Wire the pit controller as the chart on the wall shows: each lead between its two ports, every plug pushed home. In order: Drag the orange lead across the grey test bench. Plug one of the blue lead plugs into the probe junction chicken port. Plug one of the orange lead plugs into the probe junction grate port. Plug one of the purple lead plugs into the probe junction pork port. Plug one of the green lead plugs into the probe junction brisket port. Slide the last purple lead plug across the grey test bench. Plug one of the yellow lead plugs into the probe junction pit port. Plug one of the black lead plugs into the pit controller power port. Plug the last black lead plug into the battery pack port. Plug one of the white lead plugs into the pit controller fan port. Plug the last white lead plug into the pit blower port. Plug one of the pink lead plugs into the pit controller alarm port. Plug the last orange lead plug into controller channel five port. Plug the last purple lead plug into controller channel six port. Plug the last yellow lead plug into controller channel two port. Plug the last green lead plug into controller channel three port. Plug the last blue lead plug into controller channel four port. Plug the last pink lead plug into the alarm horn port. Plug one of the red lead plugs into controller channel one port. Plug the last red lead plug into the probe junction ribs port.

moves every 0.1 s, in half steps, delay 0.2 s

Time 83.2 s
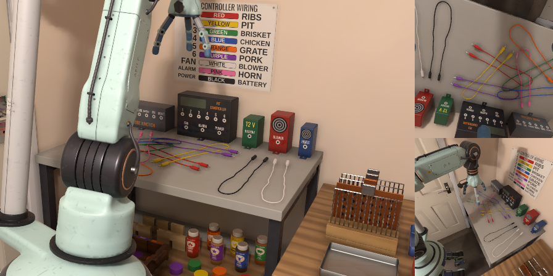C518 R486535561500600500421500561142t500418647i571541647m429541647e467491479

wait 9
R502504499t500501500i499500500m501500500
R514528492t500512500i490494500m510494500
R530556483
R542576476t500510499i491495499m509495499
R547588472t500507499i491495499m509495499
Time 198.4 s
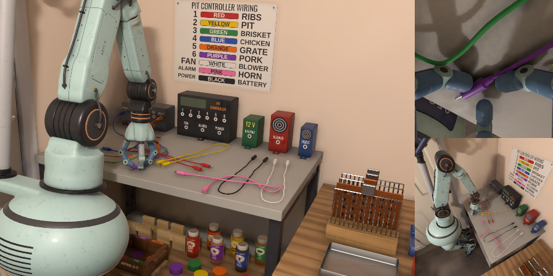C518 R451633582497599488597500476026t500479632i518511632m482511632e437493555

R500496500
R500492500
R500488500
R500484500
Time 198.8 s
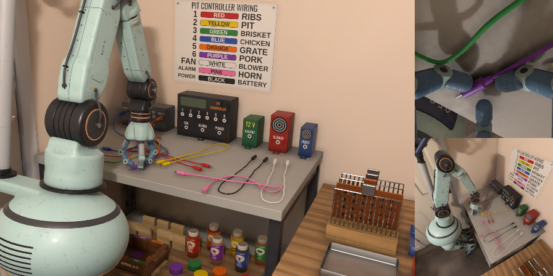C518 R451632582497599488597500476027t500479632i518511632m481511633e437492554

R500478500
R500476500
R500486500
R500496500
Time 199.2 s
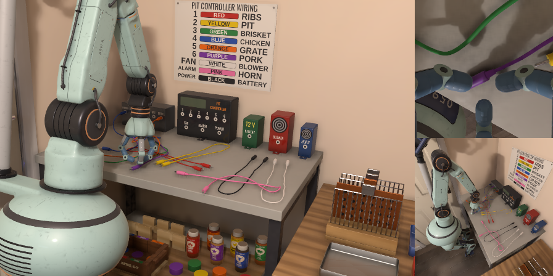C518 R451628582497599488597500476027t500479632i518511632m481511633e435491550

hold
hold
hold
hold
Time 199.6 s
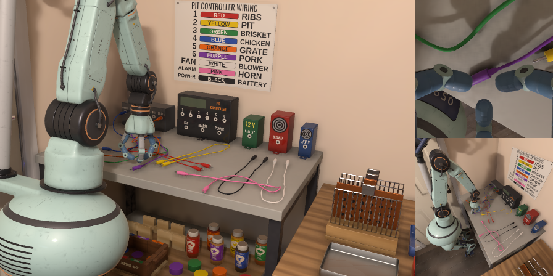C518 R451627582497599488597500476027t500479632i518511632m481511633e434490549

hold
R501494502501502502500
R514472507501508504500
R532450512501518507500
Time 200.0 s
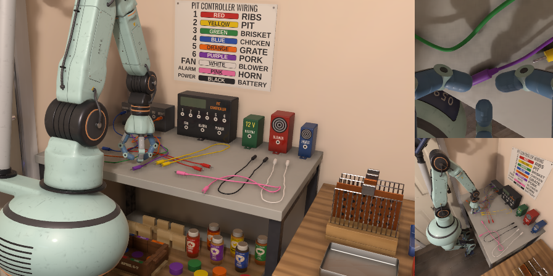C518 R451627582497599488597500476027t500479632i518511632m481511633e434490549

R558446521502536514500
R580458528504552520500
R587498530508556522500
R580538528510554518500
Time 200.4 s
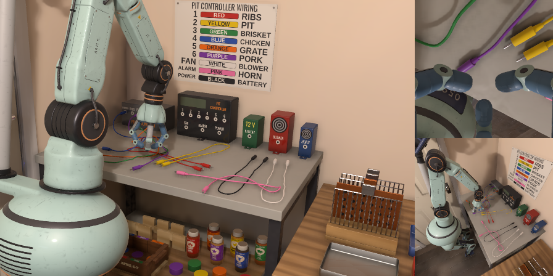C518 R460617585487599492590509457027t500479632i518511632m481511633e434489545

R553558518506538510500
R525560507503520503500
R506540500
R500514500
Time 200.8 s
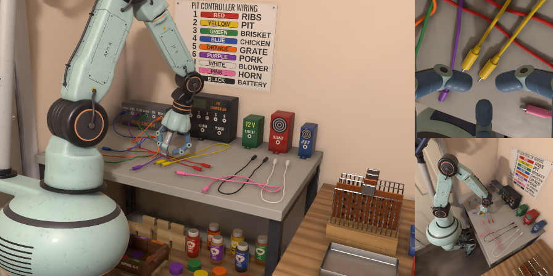C518 R473624591474596504569521431027t500479632i518511632m481511633e447495553

hold
hold
R500514503500498500500
R500526506500496500500
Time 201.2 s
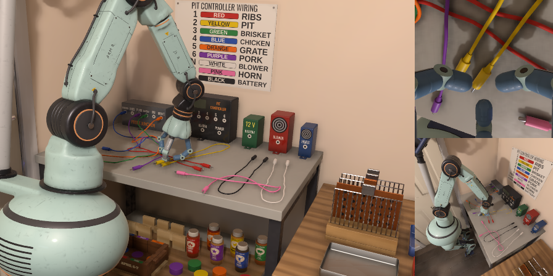C518 R474628591474597504568521430027t500479632i518511632m481511633e451497556

R500526503500496500500
R500518500
R500510500
hold
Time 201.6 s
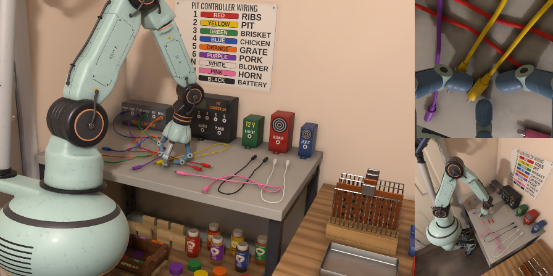C518 R474632591474597503569521431027t500479632i518511632m481511633e453499559

Ri501500501
hold
Rt500505500i497498501m504497500
hold
Ri496498501m504497500
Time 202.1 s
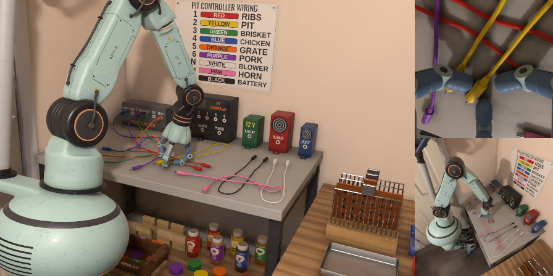C518 R474633591475597504570521431026t500479632i518510632m482511633e453499559

Rt500504500i496498500m505498500
Ri496498500m505498500
Rt500504500i495498500m505498500
Rt500498500i496498500m499500500
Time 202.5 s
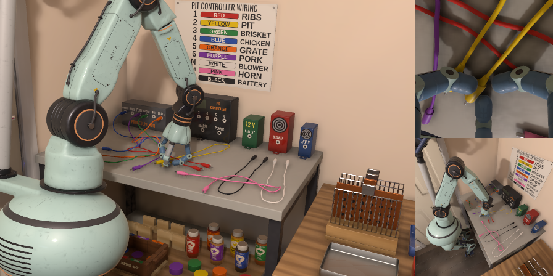C518 R474633591475597504570521431016t500485632i515508633m487508633e453499559

Ri495498500
Ri495497500
hold
Ri495497500
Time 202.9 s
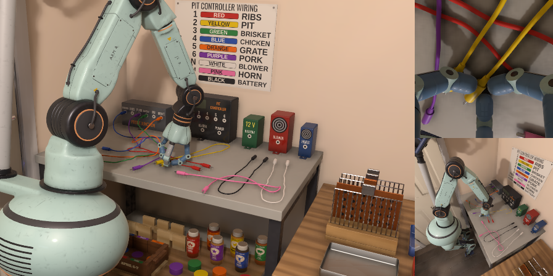C518 R474633591475597504570521431013t500483633i511506633m487508633e453499559

Ri495497500
hold
Rt500505498i495497496m506496497
Rt500509495i491495491m511493492
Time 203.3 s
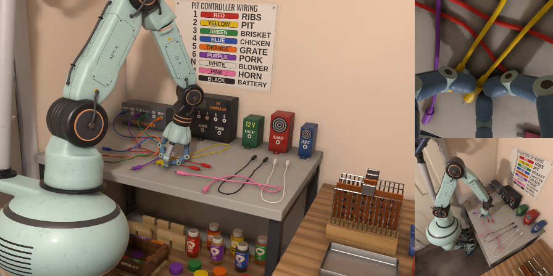C518 R474633591475597504570521431011t500482633i506504634m487508633e454499559

Rt500513493i487492487m515491489
hold
Rt500513492
Ri487491488
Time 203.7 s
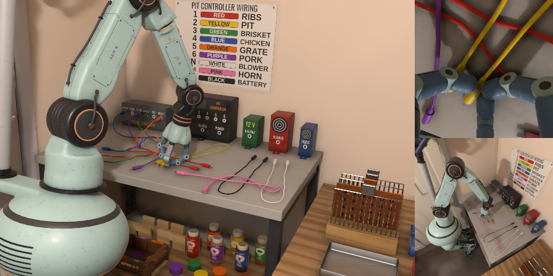C518 R474633591475597504570521431006t500483633i505504632m492506630e454500559

Rt500513492
hold
R499498498
R499478498
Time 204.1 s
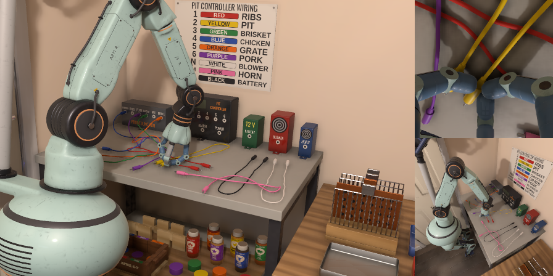C518 R474633591475597504570521431006t500484633i505504632m492506630e454500559

R500452500
R500422506500494500500
R495406512500486500500
R491410523498468501500
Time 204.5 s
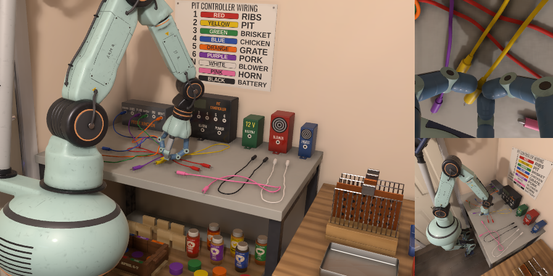C518 R474625591474597504570521432006t500484633i505504633m492507630e451497556

R489424536498450501500
R489444542498440501500
R487464540500438500500
R484476540501438502500
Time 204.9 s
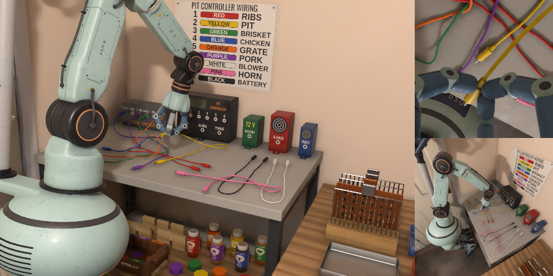C518 R472607597475597496586520454006t500484633i505504633m492507631e442492550

R484482540501438502500
R487486540500438500500
R487488540502440499500
R484490540503440500500
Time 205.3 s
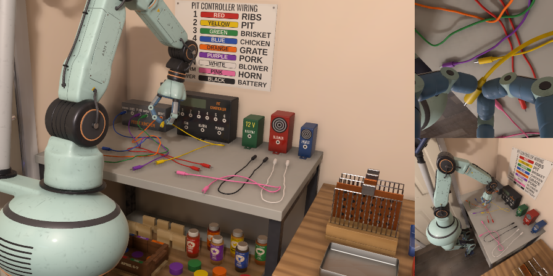C518 R469602605480597485598520498006t500484633i505504633m492507631e441493554

R486494539503440500500
R487496540503438500500
R484498540503440500500
R484498540503440500500
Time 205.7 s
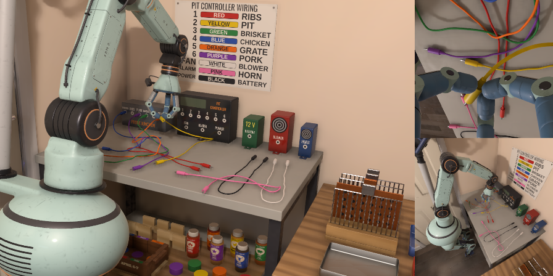C518 R466600614489597479588520543005t500484633i505504633m492507631e440495559

R484498540504438502500
R486500539504440502500
R486500539504440502500
R486502539504438502500
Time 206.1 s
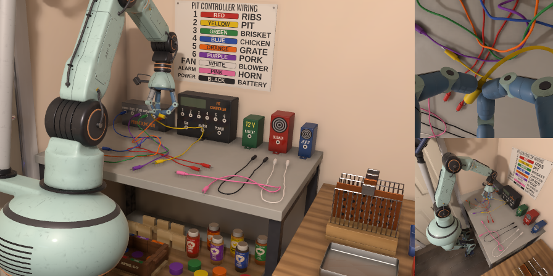C518 R463599623498598478559519579005t500484633i505504633m493507631e439497564

R486504539503438500500
R487504540503440500500
R487502540503438503500
R486504539503440503500
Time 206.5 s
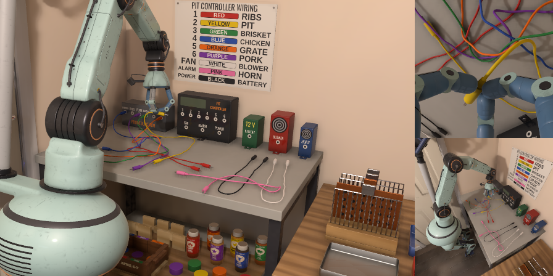C518 R460600632508598481516517597005t500484633i505504633m493507631e437499568

R486506539503440503500
R486506539503438503500
R487506537501438502500
R489508539500438503500
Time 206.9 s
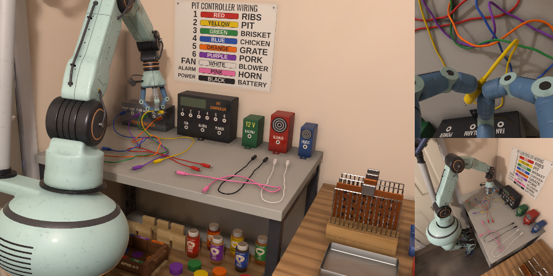C518 R457601640512598487470516594005t500484633i505504633m493507631e435501572

R487510537500440503500
R489510539501438504500
R487510537500440503500
R489510539500440503500
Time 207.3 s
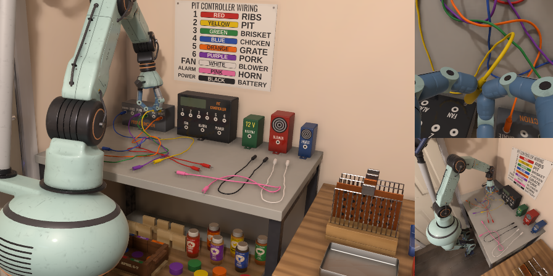C518 R455603649515599494430515570005t500484633i505504633m493507631e434503575

R487512540500440503500
R487514546500438503500
R485522556500440503500
R484534570498448501500
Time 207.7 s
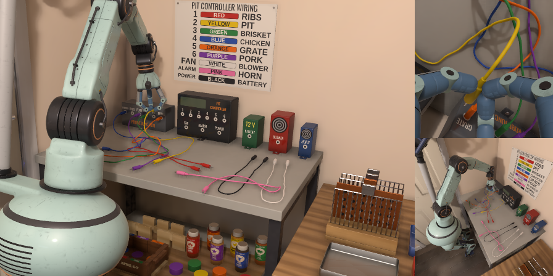C518 R452605658514599500406514531005t500484633i505504633m493507631e434506580

R483544575498458501500
R488548563498476501500
R496544541
R500526518503500500500
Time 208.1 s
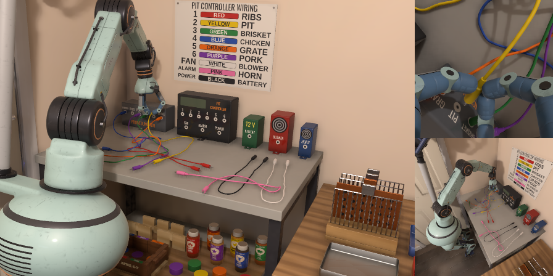C518 R449613673512599502401512495006t500484633i505504633m493507631e433516590

hold
hold
R500500500
hold
